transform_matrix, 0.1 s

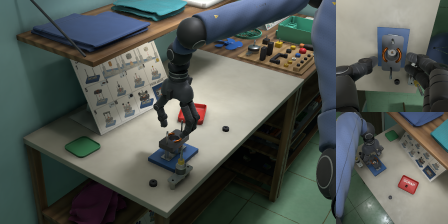R 492 -604 127, 2 0 -100, -79 61 -1, 62, tips 0 -43 176, 15 41 178, -15 41 178. Base. Camera 592 629 904, -5 -86 -50, -100 4 3
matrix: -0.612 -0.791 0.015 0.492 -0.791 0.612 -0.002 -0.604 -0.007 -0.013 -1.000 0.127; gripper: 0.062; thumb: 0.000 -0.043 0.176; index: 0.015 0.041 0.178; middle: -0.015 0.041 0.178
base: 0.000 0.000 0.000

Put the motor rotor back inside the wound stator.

matrix: -0.609 -0.793 0.006 0.490 -0.793 0.609 -0.001 -0.584 -0.003 -0.005 -1.000 0.158; gripper: 0.041; thumb: 0.000 -0.032 0.176; index: 0.015 0.029 0.178; middle: -0.015 0.029 0.178
